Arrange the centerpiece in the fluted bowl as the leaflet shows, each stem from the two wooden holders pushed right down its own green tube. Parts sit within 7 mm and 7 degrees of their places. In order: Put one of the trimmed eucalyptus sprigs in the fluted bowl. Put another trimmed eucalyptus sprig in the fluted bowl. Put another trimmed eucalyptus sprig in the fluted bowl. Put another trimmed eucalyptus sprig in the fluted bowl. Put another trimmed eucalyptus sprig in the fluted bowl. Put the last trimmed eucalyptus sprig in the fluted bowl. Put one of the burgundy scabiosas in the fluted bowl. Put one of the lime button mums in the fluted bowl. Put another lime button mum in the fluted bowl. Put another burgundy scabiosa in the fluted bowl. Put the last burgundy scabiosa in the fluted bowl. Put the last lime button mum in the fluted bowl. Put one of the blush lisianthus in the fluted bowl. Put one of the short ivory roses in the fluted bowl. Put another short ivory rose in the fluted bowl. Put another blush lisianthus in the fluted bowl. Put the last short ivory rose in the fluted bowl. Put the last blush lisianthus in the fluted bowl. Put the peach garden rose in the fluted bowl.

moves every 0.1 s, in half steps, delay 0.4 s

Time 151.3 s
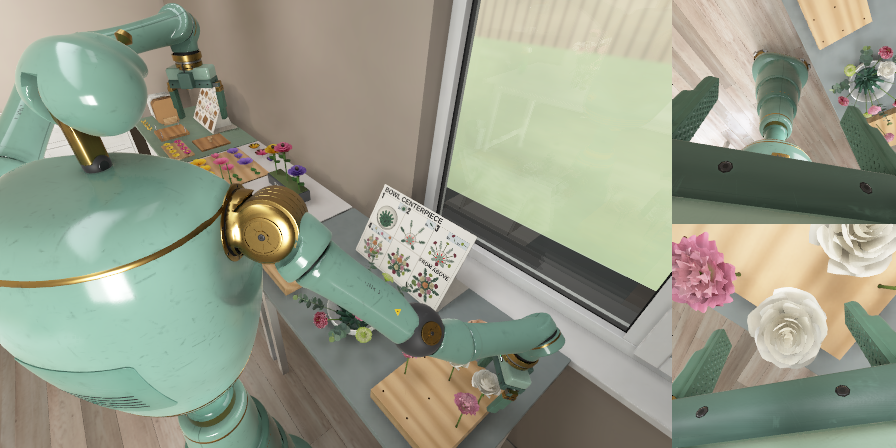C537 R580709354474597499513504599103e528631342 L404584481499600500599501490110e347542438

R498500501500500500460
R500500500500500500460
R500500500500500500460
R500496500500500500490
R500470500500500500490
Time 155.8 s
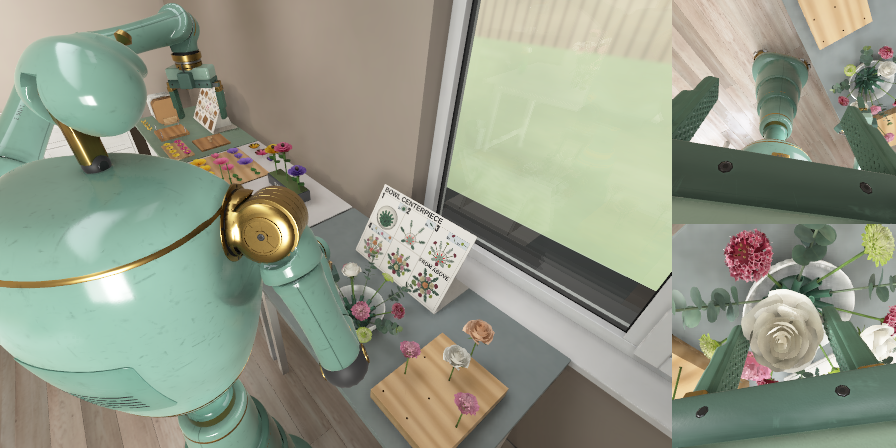C537 R486701421517597519469487594066e496654341 L404584481499600500599501490110e347542438

hold
hold
hold
R501502502500500500526
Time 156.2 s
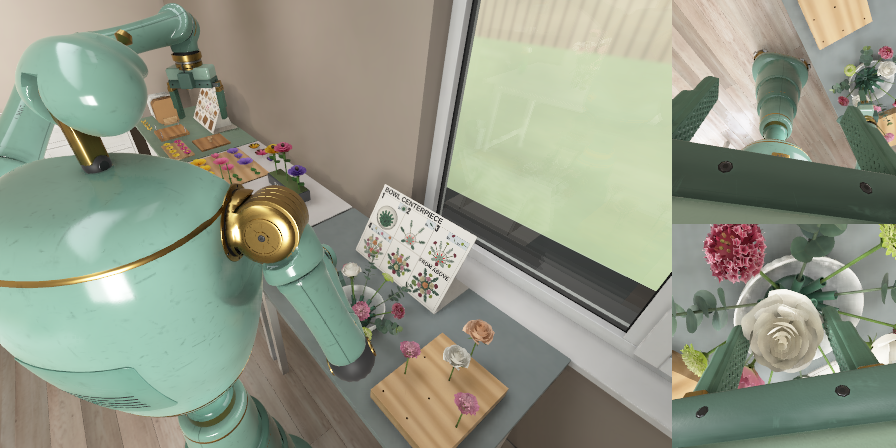C537 R490709423518597519469487594066e499653343 L404584481499600500599501490110e347542438

hold
hold
hold
R498494496
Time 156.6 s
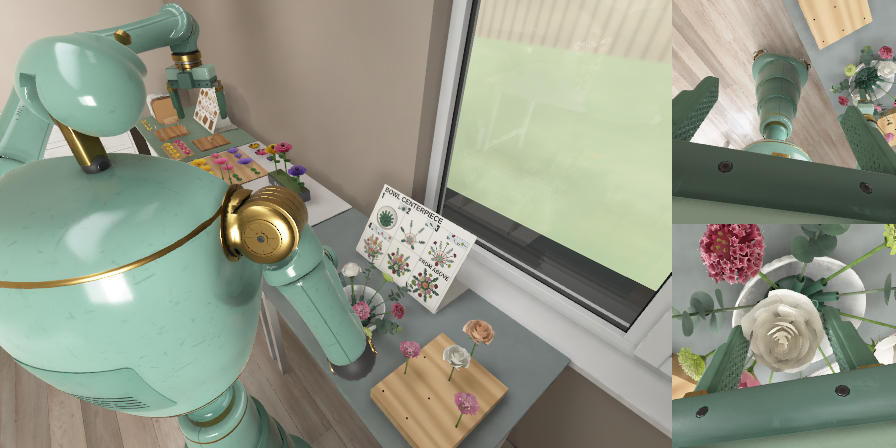C537 R491711424518597519469487594066e499653344 L404584481499600500599501490110e347542438

R488474488500502500500
R481450478497504504500
R493434466492510506500e474506482
R515428457486518509500
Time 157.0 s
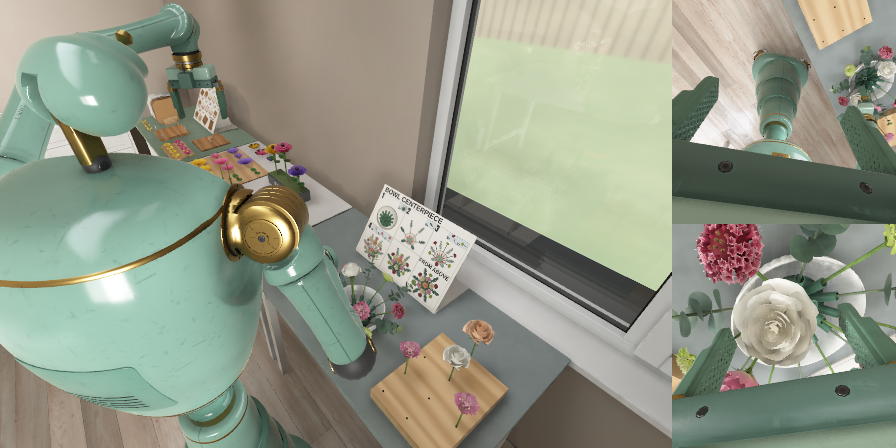C537 R491711424518597519469487594092e499653344 L404584481499600500599501490110e347542438

R545436450484526512500
R570450447484528517500
R583466443484530518500e514490482
R591480439484532518500e525484477
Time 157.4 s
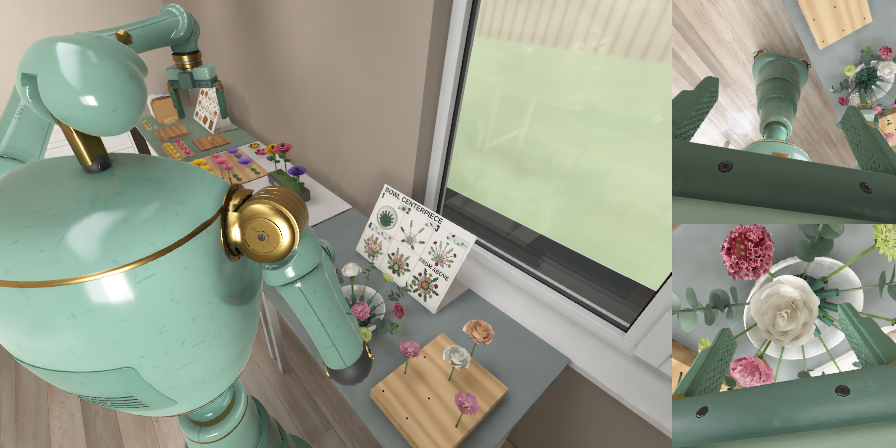C537 R489702420516597516472489595092e496653341 L404584481499600500599501490110e347542438

R590492437489532519500e530478470
R589502435492532520500e526476466
R586514435495532518500e512480465
R581522433497530517500e501486471
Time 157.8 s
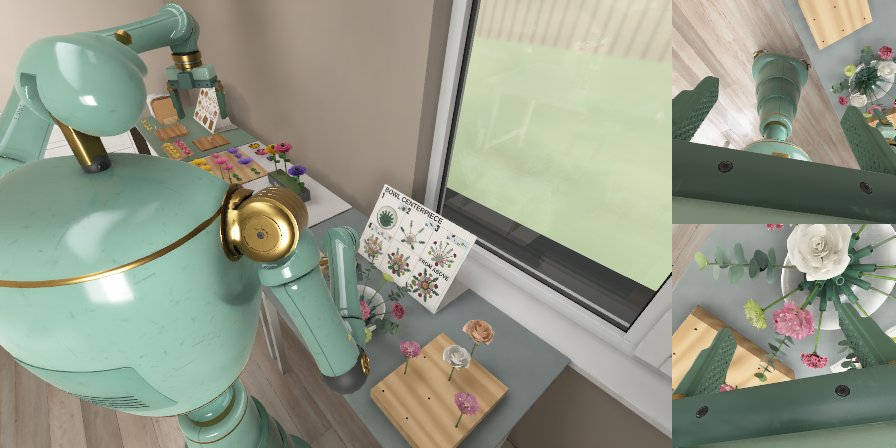C537 R502691408506600503493497600092e496652337 L404584481499600500599501490110e347542438

R576532433501528517500e489496477
R569540436505528515500e484502485
R553548444505522511500e482506495
R535550457503516507500e480510505
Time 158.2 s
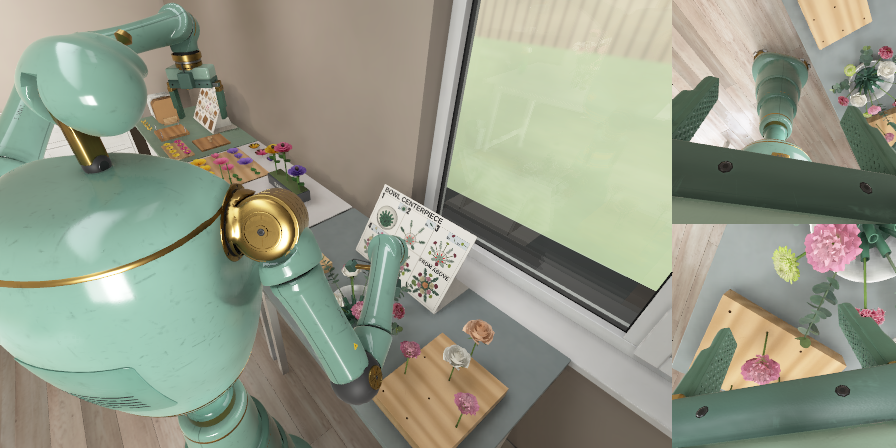C537 R520691395492600497517504598092e500648330 L404584481499600500599501490110e347542438

R518550478502510504500
R505548493
R500530500
R500510500
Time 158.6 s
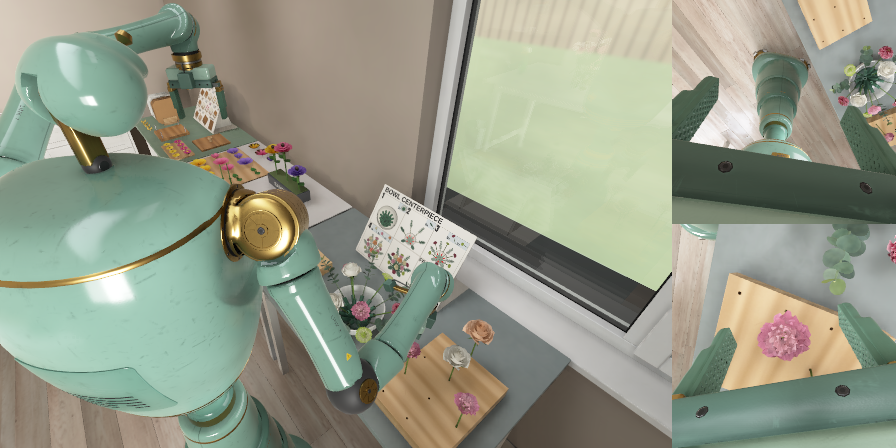C537 R534698382481598502534505594092e498648326 L404584481499600500599501490110e347542438

hold
hold
R498500501500500500460
R498500501500500500460
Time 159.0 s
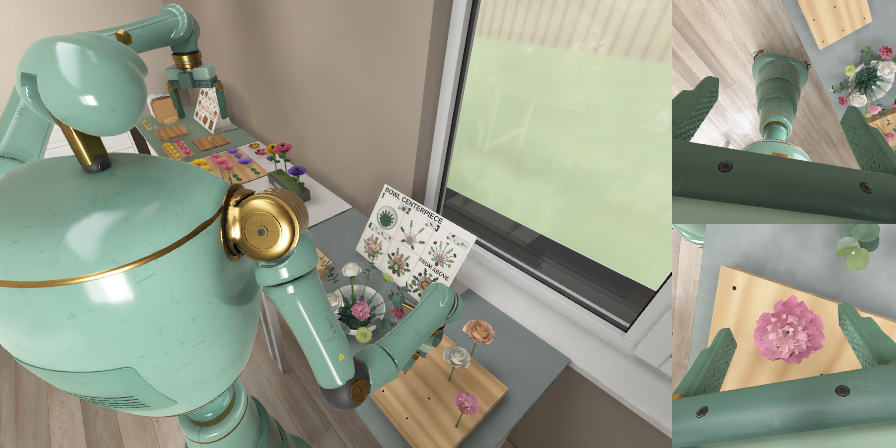C537 R537709378477597504539505592092e495650329 L404584481499600500599501490110e347542438

R500498500500500500460
R500498500500500500490
R500494500500500500490
R500472500500500500490
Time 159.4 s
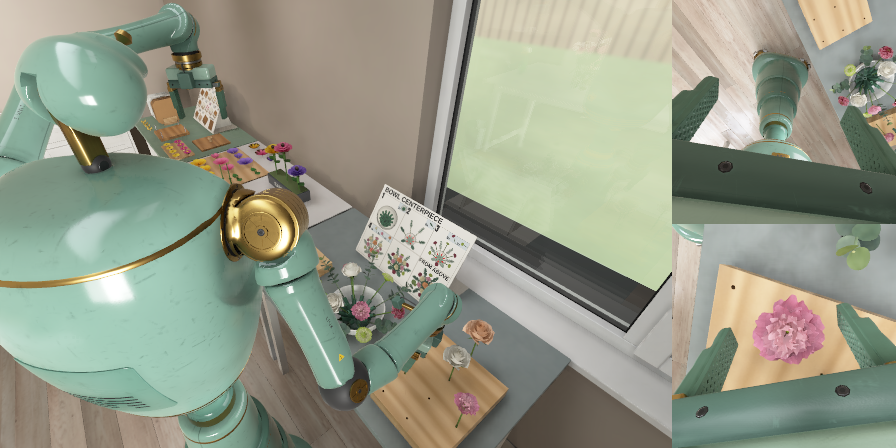C537 R537709378478597504539505592075e495650329 L404584481499600500599501490110e347542438

R500446500e514486482
R502422504502500499500e526476476
R502408513502502499500e542466471
R501408530503508492500e547466478
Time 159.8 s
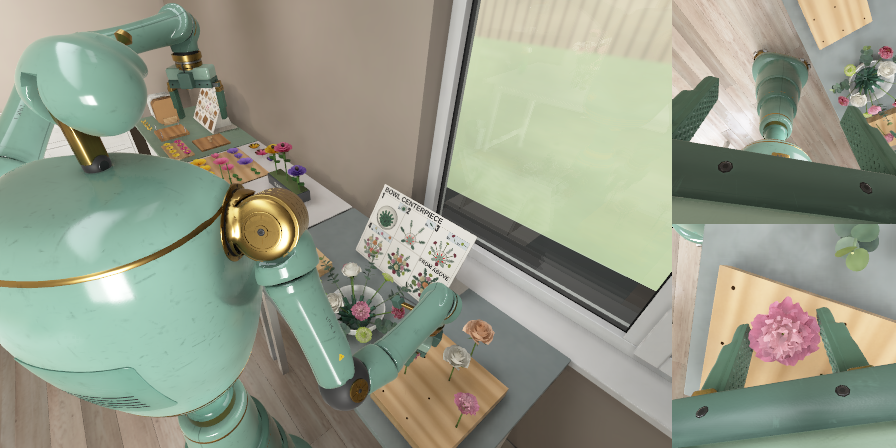C537 R537709378478597504539505592057e495650329 L404584481499600500599501490110e347542438

R500414551505512487500e545472492
R496426571505516482500e540482514
R491440584506520480500e537492531
R481458591508522479500e530502543
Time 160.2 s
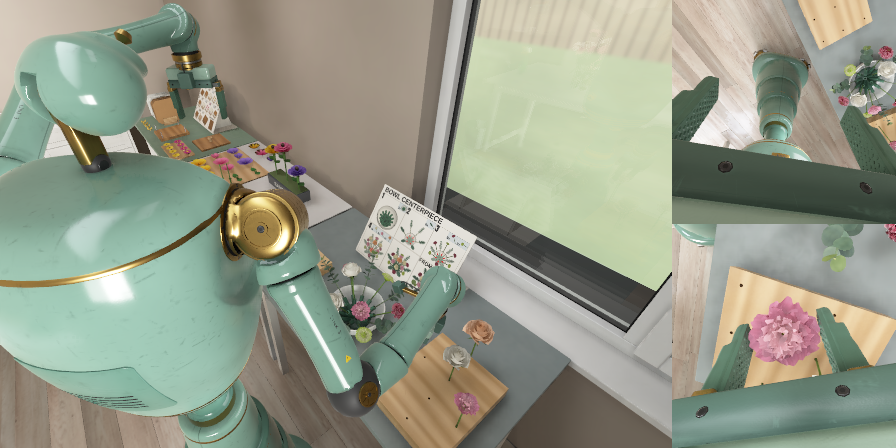C537 R538696379479598505540504592057e500645324 L404584481499600500599501490110e347542438

R474472594508524480500e524510555
R466484596507526481500e518516565
R460496592507528481500e508520572
R452506589507530481500e494524576
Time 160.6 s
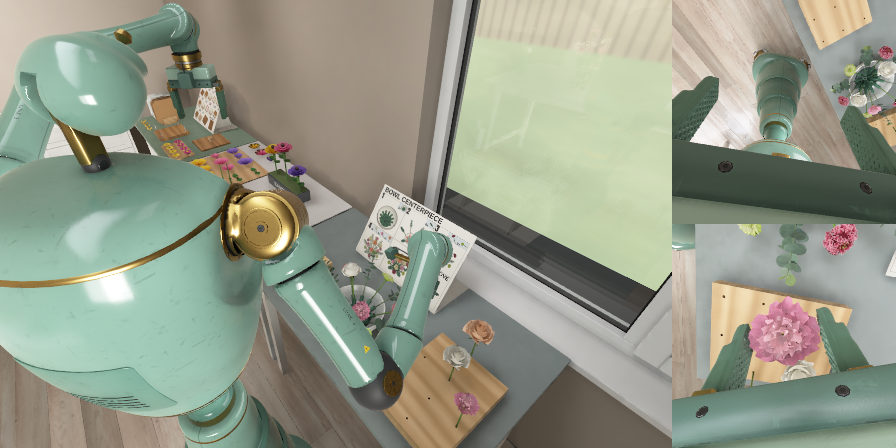C537 R537678394494599510550494586057e509641326 L404584481499600500599501490110e347542438

R444512582505530482500e478530579
R437520577504532485500e461534581
R432526570505532487500e446536577
R425530562506532488500e433536569
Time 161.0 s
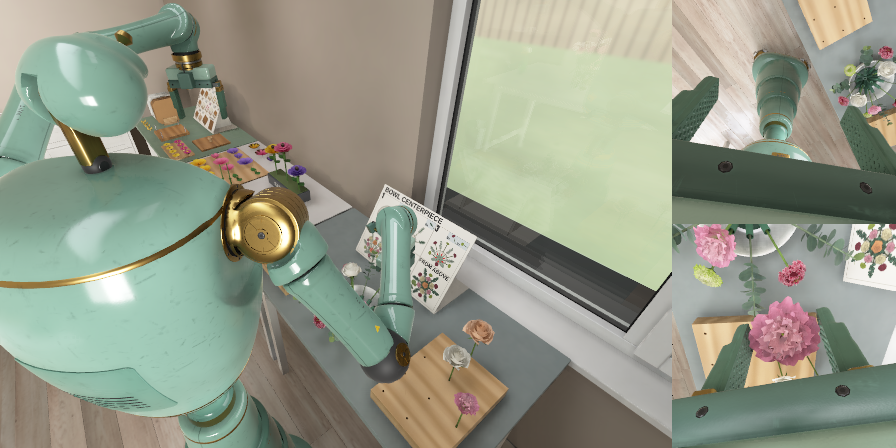C537 R530674414511598514564482574057e513644339 L404584481499600500599501490110e348542438

R421532553504532489500
R418536546505532491500
R417538540504532494500
R415540532505532496500
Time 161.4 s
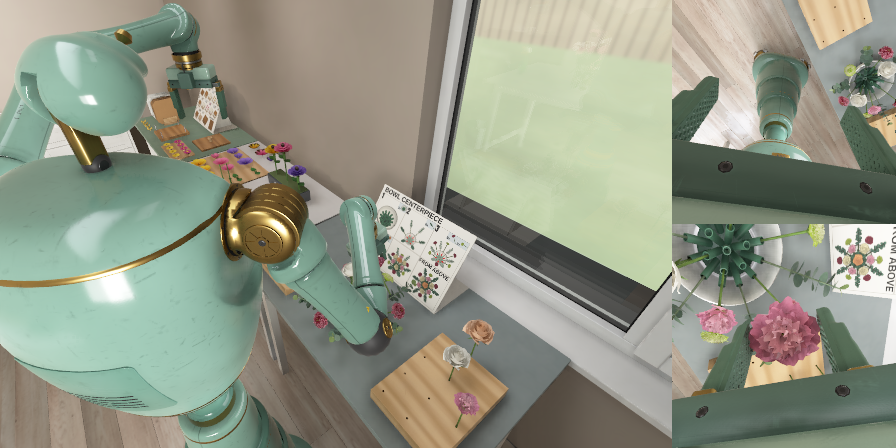C537 R518678431526596513577471557057e506650356 L404584481499600500599501490110e347542438

R418538524503528496500
R427534515504524498500
R439532507502520499500
R463532502502512499500e486500507
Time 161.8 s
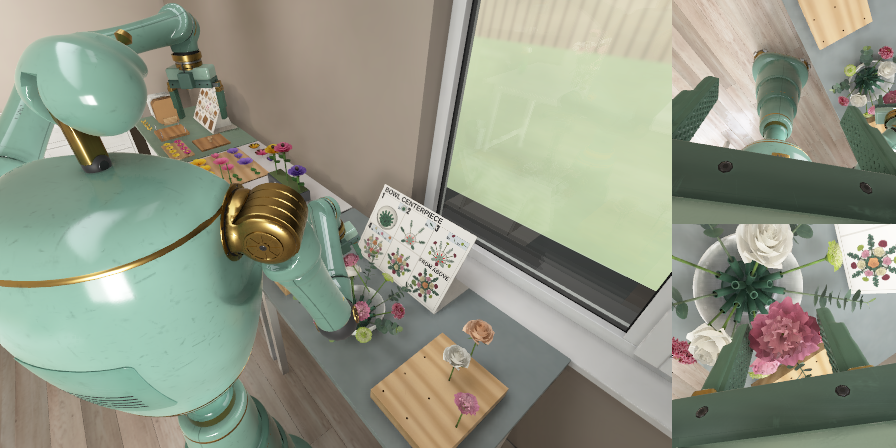C537 R503685440535593509585465538057e490656369 L404584481499600500599501490110e347542438

R484528499e509500500
R496518497501502502500
hold
hold
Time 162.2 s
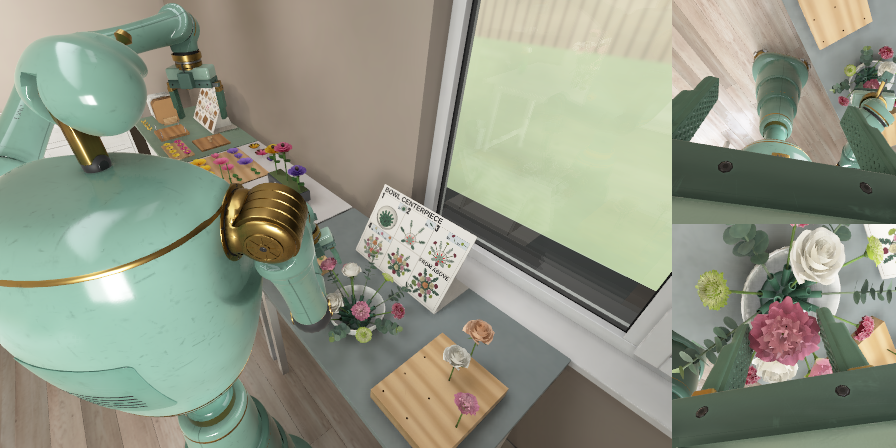C537 R485694445538592503591462518057e476658375 L404584481499600500599501490110e347542438

hold
R503506496
R507516492
R515532490
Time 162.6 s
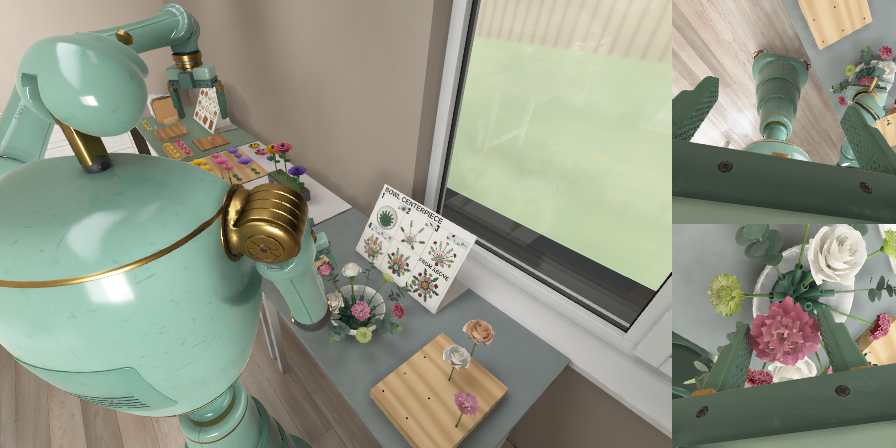C537 R483698445539592502591462515057e477658375 L404584481499600500599501490110e347542438

R520542491
R522544490
R520540491
R513524494
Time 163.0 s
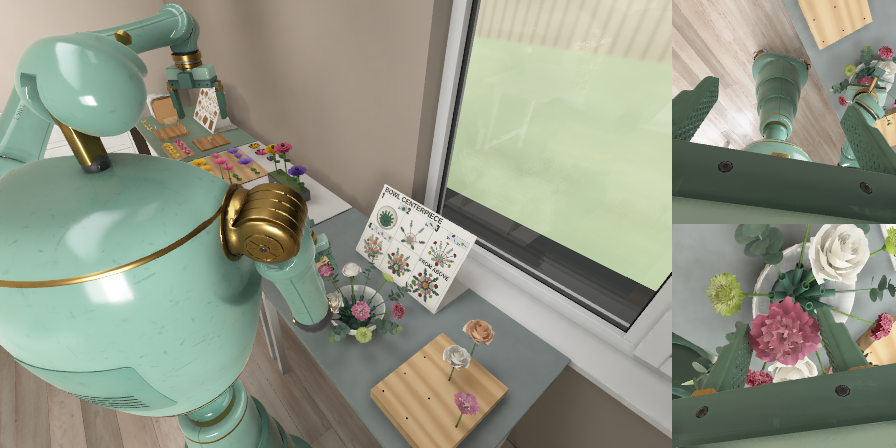C537 R483700445539592502591462515057e479658374 L404584481499600500599501490110e347542438

hold
hold
hold
R500502500500500500514
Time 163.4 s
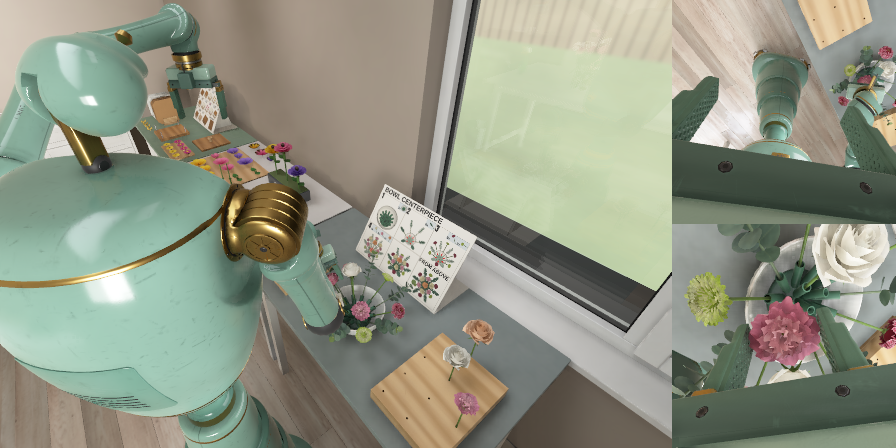C537 R487708443539592502591461515057e485657372 L404584481499600500599501490110e347542438

hold
hold
hold
R497494499
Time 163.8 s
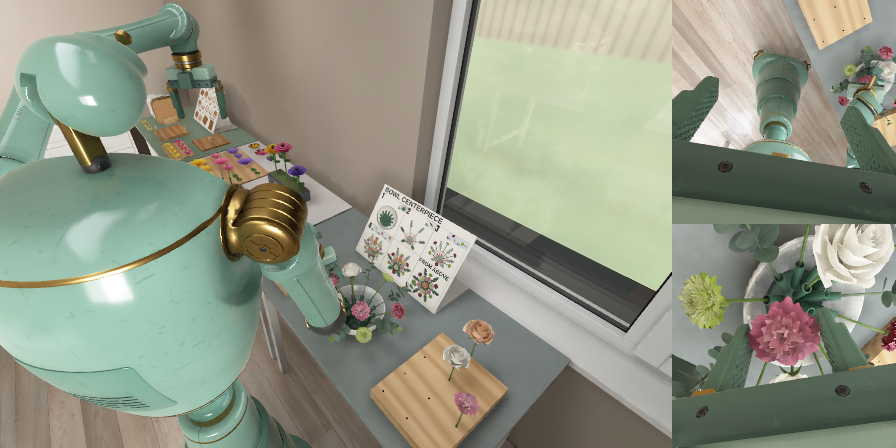C537 R488710443539592503591461516057e485657372 L404584481499600500599501490110e347542438

R488476503
R481458502501502502500
R490450489502506504500e480506490
R511450468503512505500e488506470
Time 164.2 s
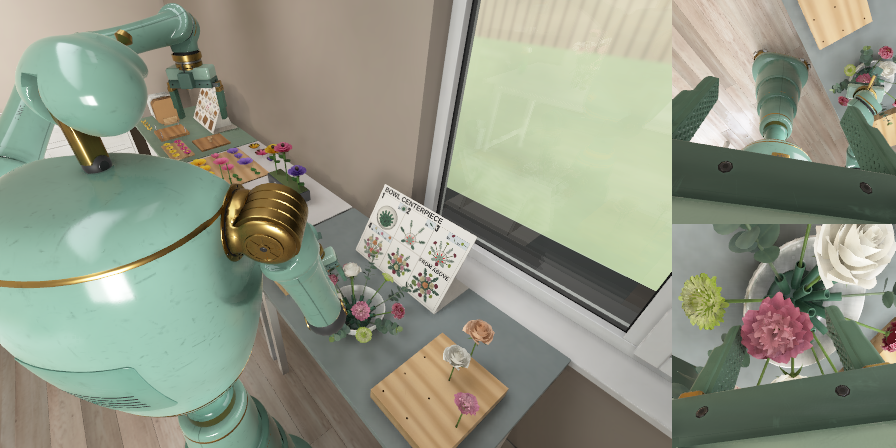C537 R488710443539592503591461516071e485657372 L404584481499600500599501490110e347542438

R538452444505516506500
R559456428506520508500
R571464422506522508500
R578470421506522508503
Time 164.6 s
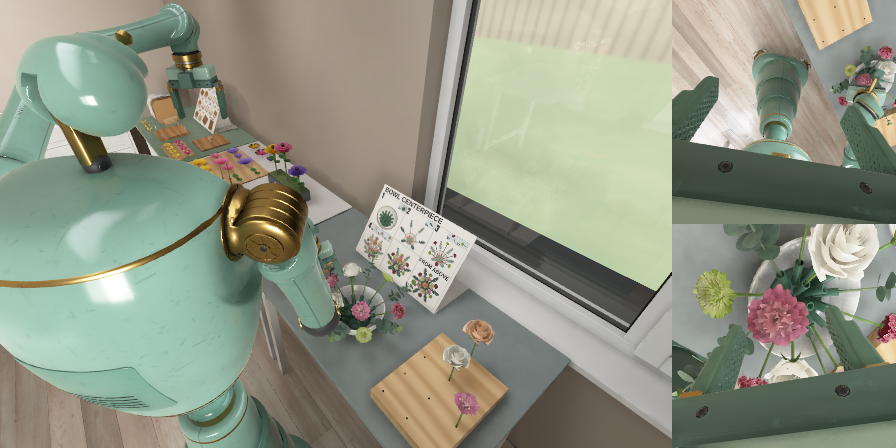C537 R486703442537593503592463513071e482658371 L404584481499600500599501490110e348542438

R578474423508522507500
R579476425508524507510e525488432
R582480425507524510500
R583482427507524510511
